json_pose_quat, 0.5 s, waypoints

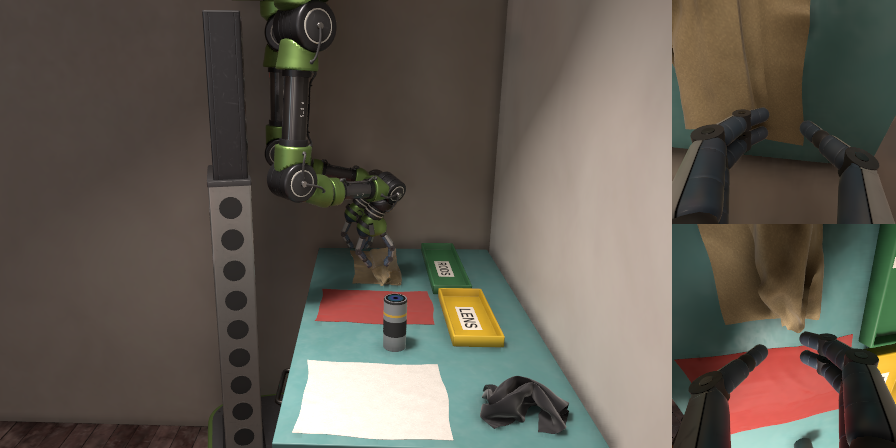R 313 -88 882, 17 -4 -99, 95 -25 17, 35, tips 0 -27 145, 12 25 147, -12 25 146. L 324 199 843, 4 -1 -100, -97 25 -5, 34, tips 0 26 145, 12 -25 147, -12 -25 147. Base. Camera -136 -1674 1491, 19 94 -28, 98 -20 -1
{"right": {"position": [0.313, -0.088, 0.882], "rotation": [0.069, 0.788, 0.610, 0.052], "gripper": 0.035, "thumb": [0.000, -0.027, 0.145], "index": [0.012, 0.025, 0.147], "middle": [-0.012, 0.025, 0.146]}, "left": {"position": [0.324, 0.199, 0.843], "rotation": [0.014, -0.611, 0.791, -0.019], "gripper": 0.034, "thumb": [0.000, 0.026, 0.145], "index": [0.012, -0.025, 0.147], "middle": [-0.012, -0.025, 0.147]}, "base": [0.000, 0.000, 0.000]}

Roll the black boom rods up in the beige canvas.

{"right": {"position": [0.292, -0.018, 0.863], "rotation": [0.059, 0.789, 0.610, 0.046], "thumb": [0.000, -0.026, 0.145], "index": [0.012, 0.025, 0.146], "middle": [-0.012, 0.026, 0.147]}, "left": {"position": [0.398, 0.142, 0.868], "rotation": [0.053, -0.609, 0.789, -0.067], "thumb": [0.000, 0.026, 0.146], "index": [0.012, -0.024, 0.147], "middle": [-0.012, -0.025, 0.146]}}
